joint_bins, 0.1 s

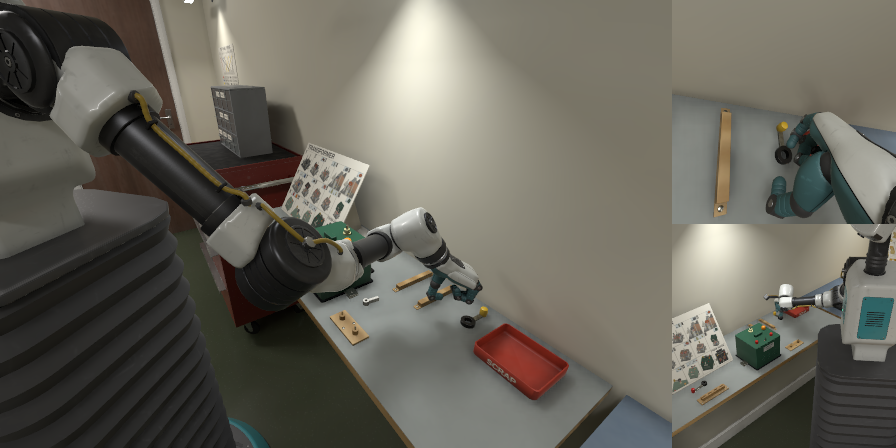R joints -2 45 71 10 -59 73, 352 -651 850, 1 1 -100, 31 -95 -1, 25, tips 16 19 106, 17 74 108, 7 43 74, -10 40 66, -21 39 59. Torso joints 455. Base. Camera -262 -600 1333, 84 31 -44, 33 -94 -3

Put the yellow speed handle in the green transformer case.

140 125 109 122 130 133 67 128 128 128 128 128 128 128 128 128 128 128 128 128 128 128 128 128 128 128
